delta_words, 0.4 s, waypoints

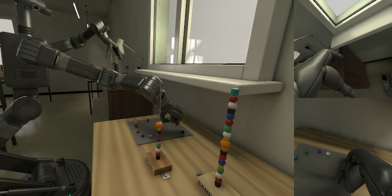R 114 264 565, -3 95 30, 99 -1 10, 1, tips 17 34 106, 19 56 108, 7 44 67, -10 42 59, -22 40 53. L -248 -47 1021, 0 100 0, -74 0 -67, 96, tips 15 12 123, 21 -106 124, 4 -106 125, -13 -107 122, -28 -104 102. Camera 315, 0 25 97, 100 -2 0

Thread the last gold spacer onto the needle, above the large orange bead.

R left 46 up 56 near 57 tipaway 0 close 1t500502499i500497498m500500501r500500500l500500500 L near 1 tipaway 0
